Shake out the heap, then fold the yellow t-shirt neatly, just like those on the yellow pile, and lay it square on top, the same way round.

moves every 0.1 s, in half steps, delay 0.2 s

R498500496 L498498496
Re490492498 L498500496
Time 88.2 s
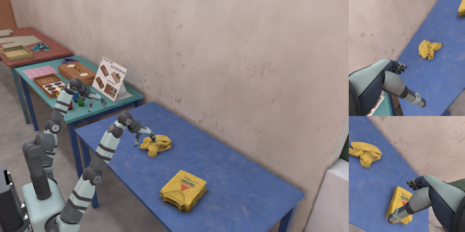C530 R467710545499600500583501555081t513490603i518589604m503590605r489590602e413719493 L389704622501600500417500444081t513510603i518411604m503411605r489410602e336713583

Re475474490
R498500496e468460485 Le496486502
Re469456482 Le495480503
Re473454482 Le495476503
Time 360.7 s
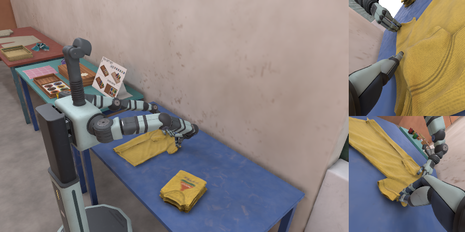C530 R509773626488599497439495579000t513533605i519542605m503540606r489539602e489690566 L485785678501600500419501558025t546413562i522380581m504371586r485379582e405716659

R468460516496504497500
R466464517496504497500
R464468518496504497500 Lm499506505
R462472522495504498500 Lm499505505
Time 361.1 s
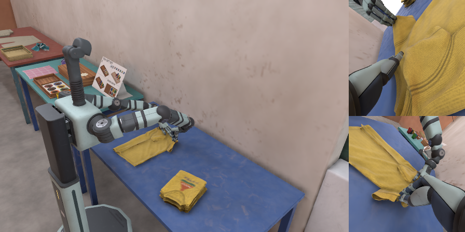C530 R503764630490599494441499580000t513534605i519542605m503540606r489539602e488679566 L485785678502600500419501558025t546413562i522380581m504371586r485379582e405716659

R459474525494504496500 Lm499506505
R458478528e490478512 Lm499506505
R457484531496504497500e489486514 Lm499506504e502496499
R459490530496504497500
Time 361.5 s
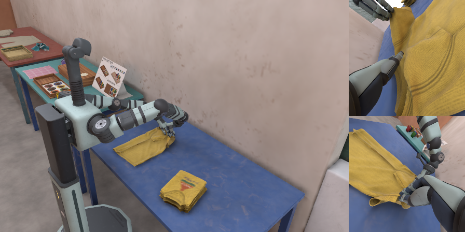C530 R495759634492599491443503582000t513534605i519542606m503540606r489539602e485671568 L485785678502600500419502559024t546413562i522380581m504373588r485379582e405716659

R459496530496504496500 L490502498502498504500m499504501
R461500529496504496500 Lm499503501e501500497
R465502529496504497500
R471502523497502499500 Lm500502503
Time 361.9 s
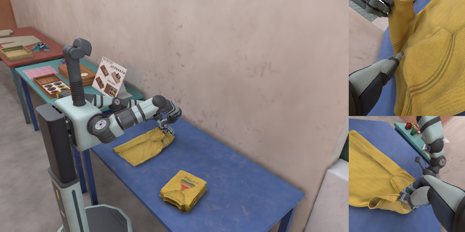C530 R487757641494599488445507583000t513534605i519542606m503540606r489539602e483667572 L485785678501600499419502558024t546413562i522380581m503373585r485379582e406715659

R477504516497502499500
R483502511
R490502507499500498500 Lm500504505
hold
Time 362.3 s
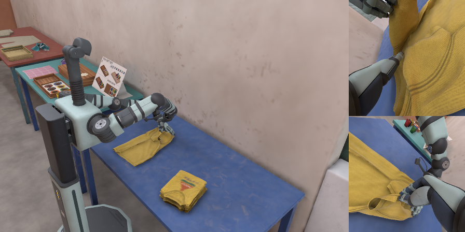C530 R482758645495599486447509584000t513534605i519542606m503540606r489539602e480667576 L484785678501600500419501558025t546413562i522380581m503372585r485379582e406715659

R497500499
L493500495m500504505
hold
Lm500504505
hold
